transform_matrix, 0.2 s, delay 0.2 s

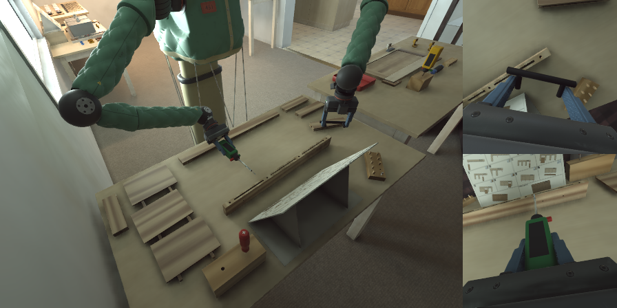R 494 -221 74, 90 3 -44, 3 -100 -1, 42. L 732 175 166, -1 0 -100, 68 74 0, 86. Base. Camera 1155 -610 782, -62 38 -69, 57 82 -7
right matrix: 0.442 0.026 0.897 0.494 0.004 -1.000 0.027 -0.221 0.897 -0.008 -0.442 0.074; gripper: 0.042
left matrix: -0.737 0.676 -0.007 0.732 0.676 0.737 0.003 0.175 0.008 -0.003 -1.000 0.166; gripper: 0.086
base: 0.000 0.000 0.000

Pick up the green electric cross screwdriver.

right matrix: 0.438 0.026 0.898 0.505 0.010 -1.000 0.024 -0.238 0.899 -0.002 -0.439 0.043; gripper: 0.032
left matrix: -0.645 0.764 -0.015 0.734 0.764 0.645 0.001 0.151 0.010 -0.011 -1.000 0.185; gripper: 0.075
